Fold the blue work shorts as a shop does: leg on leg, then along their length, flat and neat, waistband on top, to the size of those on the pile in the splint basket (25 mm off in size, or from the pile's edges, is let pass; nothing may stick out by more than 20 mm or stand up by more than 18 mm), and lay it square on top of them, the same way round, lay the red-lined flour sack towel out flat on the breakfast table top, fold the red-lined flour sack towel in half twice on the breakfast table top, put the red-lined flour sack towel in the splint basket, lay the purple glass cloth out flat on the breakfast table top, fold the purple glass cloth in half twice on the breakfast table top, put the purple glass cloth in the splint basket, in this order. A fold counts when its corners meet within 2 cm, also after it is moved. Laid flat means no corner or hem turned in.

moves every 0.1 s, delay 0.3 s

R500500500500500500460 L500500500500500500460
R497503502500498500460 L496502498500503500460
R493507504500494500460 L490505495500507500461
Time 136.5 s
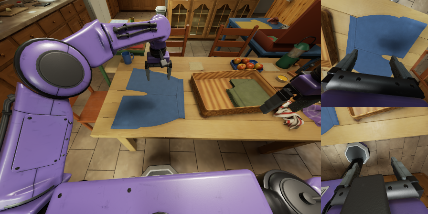C555 R599575303500600500600500507094e632562238 L495593364500600500400500493094e451528293

R487513507500489500485 L482510490500513500500
R483517510501485499500 L475513487500517500500
R480521512501483499500 L471516485500520500500
R479522513501482499500 L470516484501521501500
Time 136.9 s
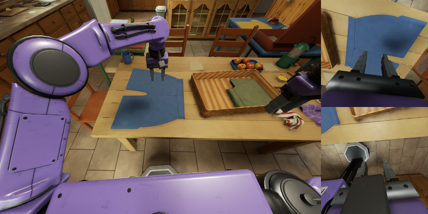C555 R598576304500600500600500509046e632563239 L494594363500600500400500496042e449528293

R479522513500482500500 L470517484501522501500
R480522513501482500500 L471517484501522501500
R480522512501482500500 L470517484500521501500
R479522512501482500500 L470517484500521501500e466499495
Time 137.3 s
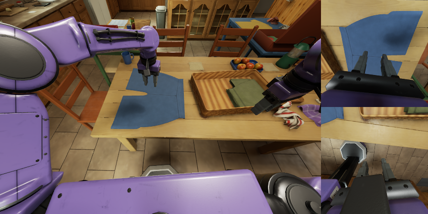C555 R591584308501600501595499531041e632566244 L484599357500600501402500522040e440523290

R479522512501482499500 L470516484500521501500
R479522513501482499500 L470517484500522500500
R479522513501482499500 L470517484500522500500
R479522513501482500500 L470517484500522501500
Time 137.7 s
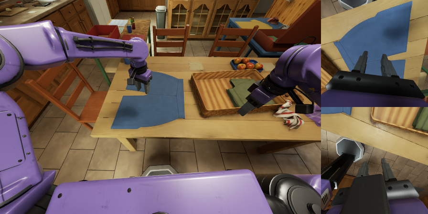C555 R584592313501600501586499551041e632567249 L474605352499600502411498546040e429520288

R479522512501483500500 L470517484500521501500
R479522512501483500500 L470517484500521501500
R480522512500482500500 L470516484500521501500
R479522513500482500500 L470516484500521501500
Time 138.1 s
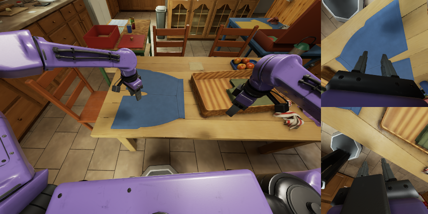C555 R577600317502600503573497569041e631567256 L463611346500600503427498568040e417521285

R479522513501482500500 L470516484500521501500e467512489
R479522513501482500500 L471517484500521500500
R480522513501482499500 L471517484501522500500
R480522513501482499500 L471517484501522501500
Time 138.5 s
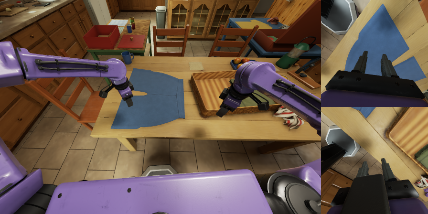C555 R569608321501600503556497583041e630568263 L453617341499600503447497585040e407523282

R479522512501482500500 L471517484501522501500
R479522512501482500500 L471517484500521501500
R480522512501482500500 L470517484500521501500
R480522513501482499500e488514521 L470517484500521501500
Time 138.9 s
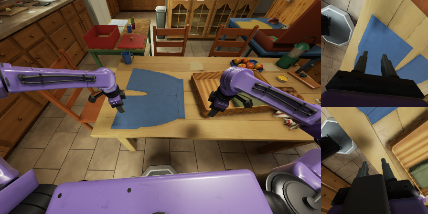C555 R562615326501600504537496593041e627570271 L443623335500600505471496596040e395528277

R482519511501485500500 L474515486500519501500e475519483
R486515509501488500500 L481511489500514500500
R492509505501493500500 L489507493500509500500
L495503497
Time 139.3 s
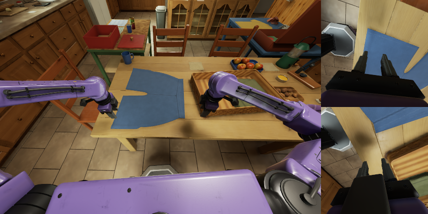C555 R555623330501600505516495599041e623574278 L432629330500600505497495600040e385534271

R499501500
L500500500
hold
hold
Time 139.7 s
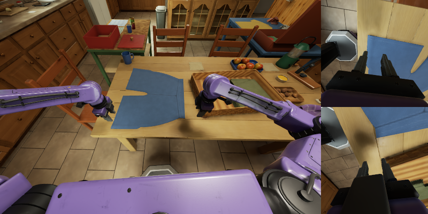C555 R552627332501600505507495600041e621577282 L428632327501600505507495600040e380539267

R497504502 L499504499
R493512506 L498510498
R486524510 L496519496
R481533514 L495526495
R477538515 L494531494
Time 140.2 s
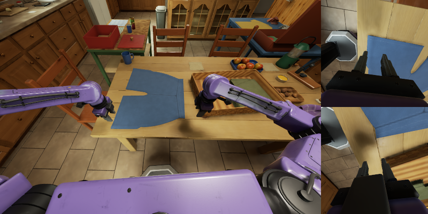C555 R551627332500600505507495600041e621577282 L428632327501600505507495600040e380539267

R476539517e479522520 L494533494e498513507
R476540516e478523518 L494533493e498514507
R476540516e477524517 L494533493e498515507
R479535514 L495528494e499512507
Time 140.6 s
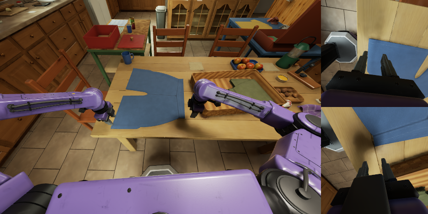C555 R545638337501600505507495600041e616581288 L426641325501600505507495600040e379541269

R484527511 L496521496e500510506
R490519507 L498515498e501506505
R496515503 L499513498e501507505
R499513501 L500513499
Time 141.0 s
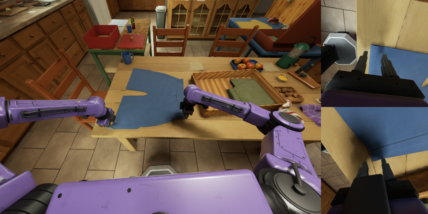C555 R537652342501600505507495600041e608589294 L425652323501600505507495600040e379546271

R500512501 L500512500
R500509500 L500510500
R500508500 L500507500
R501505500 L500504500
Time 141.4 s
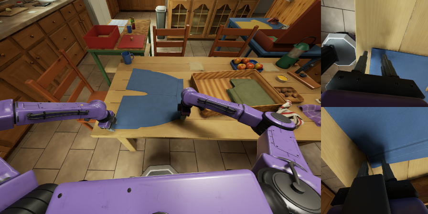C555 R535657344501600505507495600041e605592296 L424657323501600505507495600040e379549273

R500503500 L500503500
R500502500
hold
hold
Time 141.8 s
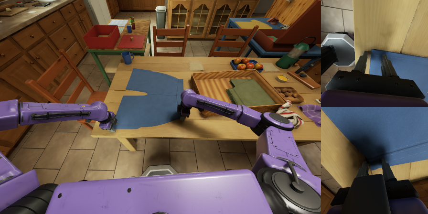C555 R535660344501600505507495600041e605593296 L424660323501600505507495600040e380550275

R500501500500500500492 L500501500500500500492
R500501502 L500501502
R500501503499500500492 L501501504500500500492
R501501504 L501501505
R501501504499500500492 L500501504499500500492
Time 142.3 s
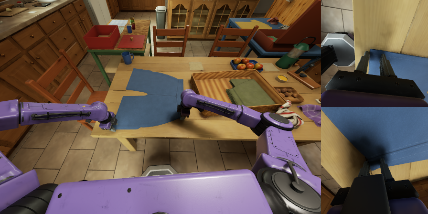C555 R535660344500600506507494600033e605593296 L424660323501600506507494600032e380550275

R501501504500500500500 L500502504
R500502503500500500492 L500502503499500500492
hold
R500502501500500500496 L499502501500500500495
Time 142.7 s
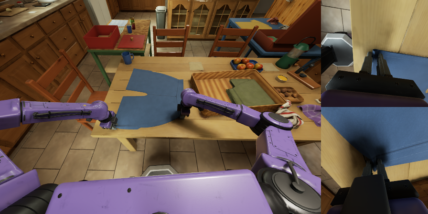C555 R535660345500600505507495600018e604593296 L424660324501600505507495600018e380550276

hold
R500502501500500500497 L499504500500500500497
hold
L499505500
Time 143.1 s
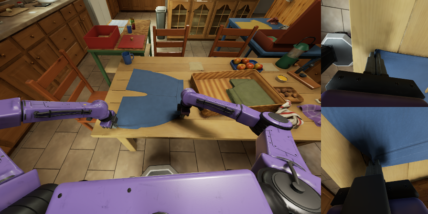C555 R535660346500600506507494600006e604593297 L424660325501600505507495600006e380550277

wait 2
R500497502 L499498503
R500492504 L500490506499501500500
R500486507499501499500e499497503 L501480511e500493496
R501482509 L502473513e500491495
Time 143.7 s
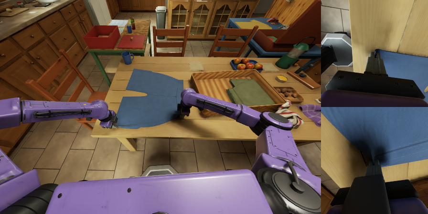C555 R535660346500600506507494600004e604593297 L424659325501600506507494600004e380549276

R501480510500501500500 L503467517501501500500
R501479510 L503466518501501500497
R501480511 L502467519
R501481512 L502467520
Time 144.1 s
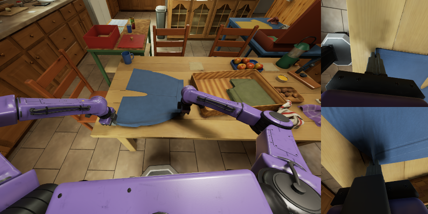C555 R535656347501600505508495600004e604592297 L425653328501600505508495600003e381547274

R502482513 L501468521
R502482512 L502469522
R502481512e496495505 L502469522e506493504
R502482513 L502470522
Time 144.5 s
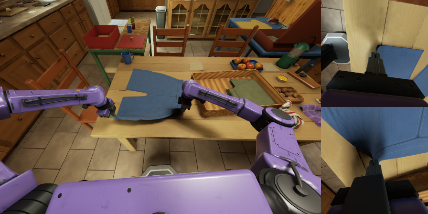C555 R536649351500600506508494600004e603589299 L425642334501600506509494599003e382543274

R501482513 L502470523501500500500
R501483514 L502471524
R501483514 L502471525
R502483514 L503471525
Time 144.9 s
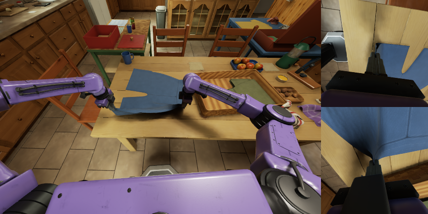C555 R536642356500600505508495599004e602587300 L426631342501600506509494599003e384540275

R501483515 L503472526501500500500
R502484515 L503472526
R502484515 L502473526
R502484515e492496506 L502473526
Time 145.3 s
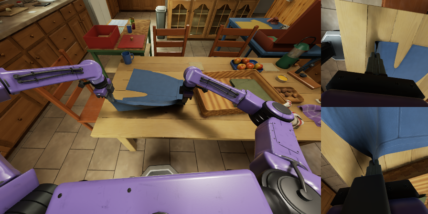C555 R537637361500600505508495600004e600584302 L427621350501600506509494599003e388537278

R501484516 L503474527
R501485516 L503474528501500500500
R502485516 L503475529
R502485517 L503476529
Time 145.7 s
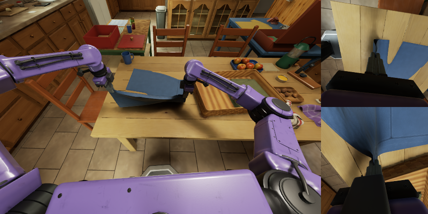C555 R537631366500600505508495600004e597581305 L428611360501600507509493599003e394535282

R502486517 L503477529e521506518
R501487517 L503477530
R502487518 L503479531501500500500
R502488518 L503481531
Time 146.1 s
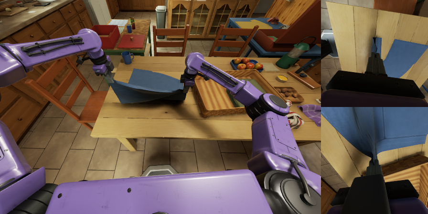C555 R538625372500600505508495600004e594579307 L429602369501600507509493599003e401535287

R502491515e488498506 L503485527
R501494511 L502489520
hold
R500498502 L500497504
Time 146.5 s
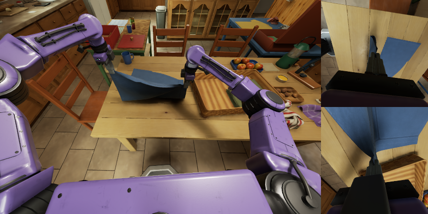C555 R538621378500600505508495600004e590576309 L430595380501600507509492599003e410538294

L500499500501500500500
hold
hold
hold
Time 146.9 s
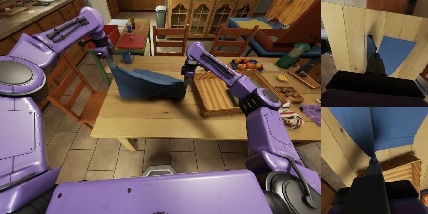C555 R538620381500600505508495600004e587576310 L430592385501600508509492599003e416541298

hold
hold
hold
hold
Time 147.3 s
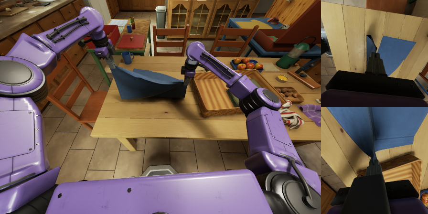C555 R538619381500600506508494599004e587576310 L430592385501600508509492599003e416541298

hold
hold
hold
hold
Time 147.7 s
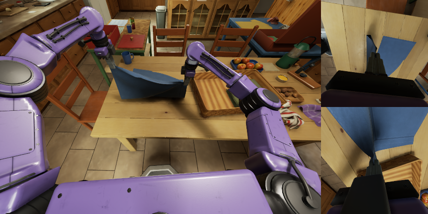C555 R538619381500600506508494599004e587576310 L430592385501600508509492599003e416541298

hold
hold
hold
hold
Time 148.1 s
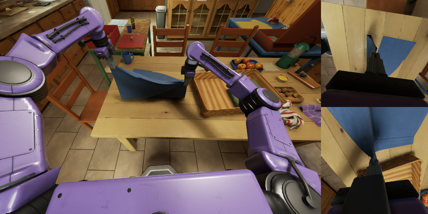C555 R538619381500600505508495599004e587576310 L430592385501600508509492599003e416541298

hold
hold
hold
hold
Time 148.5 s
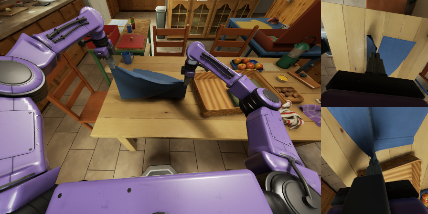C555 R538619381500600505508495599004e587576310 L430592385501600508509492599003e416541298

L499499499
R500500499 L499499498 B501500500
R499500498 L499499497 B502500499
R499500496 L500500496 B503500498
R500500495 L500500496 B504500498
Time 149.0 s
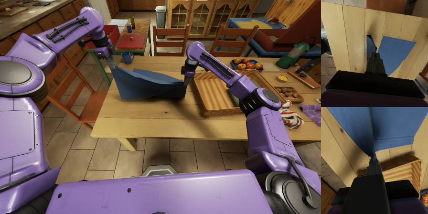C555 R538619381500600505508495599004e587576310 L430592385501600508509492599003e416541298

R500499494 L499500494 B506500498
R499499493 L498499492 B507500498
R498499493 L497500491500499500500 B507500497
R498500492 L497500490 B508500496
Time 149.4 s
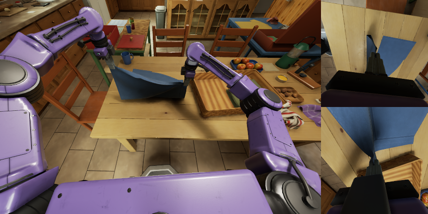C555 R538619380500600506508494599004e588576310 L430592384501600508509491599003e414540297

R498499490 L497500488 B509500496
R497500489500499500500 L498499487 B510500496
R496500489 L496499486500499500500 B510500496
R496500488 L496499484 B512500495
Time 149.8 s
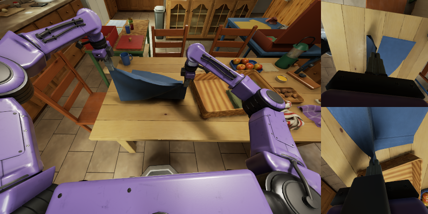C555 R538619377500600506508494599004e590576309 L429592381501600508508491599003e411537294

R496499487499499500500 L495499483 B513500495
R496500486e505503497 L496500482500499500500 B513500495
R495500486499498500500 L495500482 B513500494
R495500485 L495499480e483495485 B514500494
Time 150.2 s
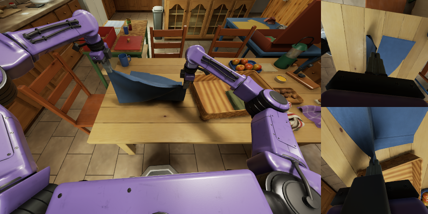C555 R536619373500600506507494600004e592576308 L428592376501600509507491599003e406534290

R495499484 L494499479500499500500e483497485 B516500494
R495500484500499500500 L494500479 B516500494
R494500484500499500500 L493500479499498500500 B516500493
R494500483500498500500 L494500477 B517500493
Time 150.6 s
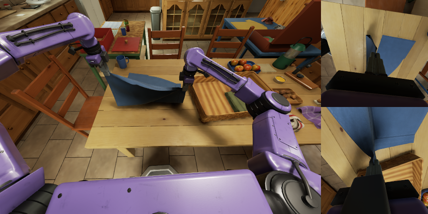C555 R535620368500600505506495600004e594577307 L426592369501600509506491599003e401532284

R494499482 L494499475499498500500 B518500493
R494499481500498500500 L494499475 B518500493
R493500482 L493500476500498500500 B518500493
R493500481500498500500 L493500475 B518500493
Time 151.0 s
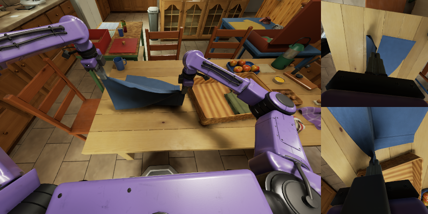C555 R533619362500600506504494600004e596576305 L424592362501600509504491600003e395530278

R493500480e503501498 L494499474500498500500 B518500492
R494499480e504503497 L494500474 B518500492
R494499480500499500500e505502497 L494499474500498500500e484503480 B519500492
R494500480499498500500 L494500474 B520500493
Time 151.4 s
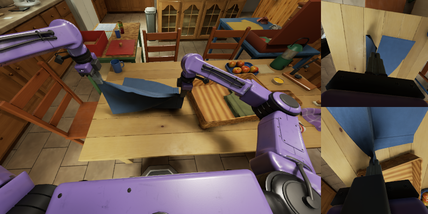C555 R531619356500600506502494600004e598575305 L422592354501600509502491600003e390529272

R494500481 L493500474499498500500 B519500492
R493500481499498500500 L493500474 B519500492
R494499480500498500500 L494499473499498500500 B519500492
R494499479 L495499473 B519500493
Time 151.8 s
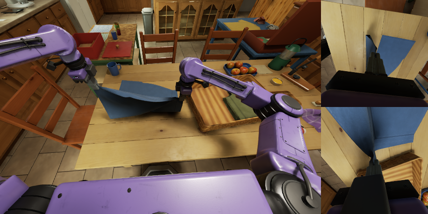C555 R528619350500600506501494600004e600576304 L420592345500600509500491600003e384530264

R494500480500498500500 L494500474500498500500 B518500493
R494500481 L494500474 B518500492
R494500481500498500500e502502499 L494500474500498500500e487512480 B518500492
R495499482 L495499475e488513481 B518500493
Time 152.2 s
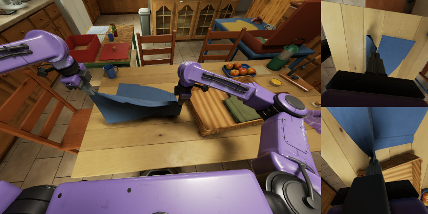C555 R526619342500600506498494600004e601575302 L418592335500600509498491600003e379531255

R495500482500498500500 L495500476499498501500e487515481 B517500493
R495500482 L495500476e488517482 B517500493
R495500482500498500500 L496500476499498500500e487522484 B516500493
R495500483 L497499477e486528486 B516500494
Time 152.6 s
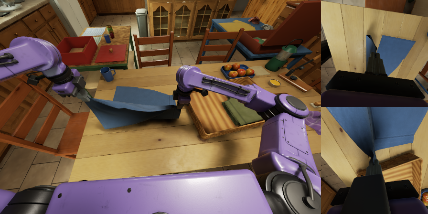C555 R524619335500600506496494600004e602575302 L416592326500600509496491599003e375535247

R495499484499498500500 L496500478e486533489 B515500494
R495500485 L496500479500499500500e487535490 B515500494
R495500485500498500500 L496500480500498501500e489533491 B514500495
R496500486 L497499481e492528492 B513500495
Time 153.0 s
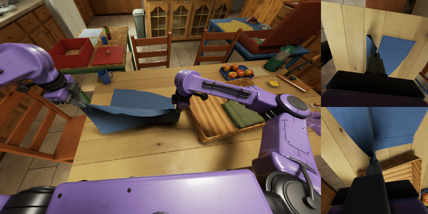C555 R522619330500600506494494600004e602575302 L414592318500600509494491599003e370542242

R496499487500499500500 L497500482e494526493 B512500495
R497499488500499500500 L497499483500499500500e495526493 B511500495
R497499489 L497500484 B510500496
R497500489500499500500 L497500486 B510500497
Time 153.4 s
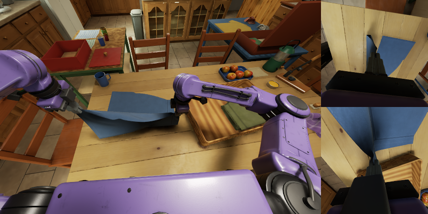C555 R521620324500600506492494600004e602574302 L413592310500600509492491599003e366555238

R497500490500499500500 L497500486499499500500 B509500497
R497500491 L498499488 B508500497
R498500493499499500500 L499499490 B507500497
R499500493 L499499491 B506500498
